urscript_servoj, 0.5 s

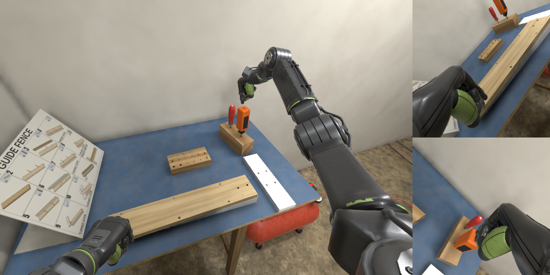R joints 74 41 -26 40 51 -74 -21, 657 -498 1068, 3 -2 -100, 100 7 3, 0, tips 27 48 83, 17 53 126, 6 44 79, -10 40 71, -24 38 66. L joints 14 26 -38 135 17 -75 20, 380 35 938, 20 -16 -97, -79 55 -26, 0, tips 21 -44 80, 17 -48 124, 6 -44 75, -10 -40 66, -22 -38 59. Torso joints 467. Base. Camera 100 -41 1447, 69 -35 -63, -45 -89 0
servoj([1.2950, 0.7087, -0.4569, 0.7010, 0.8946, -1.2867, -0.3681]) # right
rq_move(255) # right
set_thumb([0.027, 0.048, 0.083]) # right
set_index([0.017, 0.053, 0.126]) # right
set_middle([0.006, 0.044, 0.079]) # right
set_ring([-0.010, 0.040, 0.071]) # right
set_little([-0.024, 0.038, 0.066]) # right
servoj([0.2390, 0.4520, -0.6719, 2.3641, 0.3003, -1.3138, 0.3559]) # left
rq_move(255) # left
set_thumb([0.021, -0.044, 0.080]) # left
set_index([0.017, -0.048, 0.124]) # left
set_middle([0.006, -0.044, 0.075]) # left
set_ring([-0.010, -0.040, 0.066]) # left
set_little([-0.022, -0.038, 0.059]) # left
set_torso([0.467])
set_base([0.000, 0.000, 0.0000])

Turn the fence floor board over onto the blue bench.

servoj([1.1218, 0.8117, -0.4225, 0.9516, 0.9855, -1.3468, -0.2158]) # right
set_thumb([0.021, 0.044, 0.080]) # right
set_index([0.017, 0.048, 0.125]) # right
set_middle([0.006, 0.043, 0.075]) # right
set_ring([-0.010, 0.040, 0.067]) # right
set_little([-0.022, 0.039, 0.060]) # right
servoj([0.2542, 0.4510, -0.6101, 2.3307, 0.3814, -1.3535, 0.4004]) # left
set_thumb([0.021, -0.044, 0.081]) # left
set_middle([0.006, -0.043, 0.075]) # left
set_ring([-0.010, -0.040, 0.067]) # left
set_little([-0.022, -0.038, 0.060]) # left
